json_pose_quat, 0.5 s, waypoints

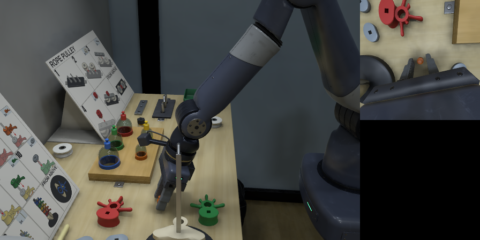R 533 116 18, 33 7 -94, 25 -97 1, 33. Base. Camera 424 756 558, 9 -89 -45, -100 -10 0
{"arm": {"position": [0.533, 0.116, 0.018], "rotation": [0.015, -0.977, -0.127, -0.170], "gripper": 0.033}, "base": [0.000, 0.000, 0.000]}

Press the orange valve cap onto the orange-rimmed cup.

{"arm": {"position": [0.533, 0.115, 0.019], "gripper": 0.008}}
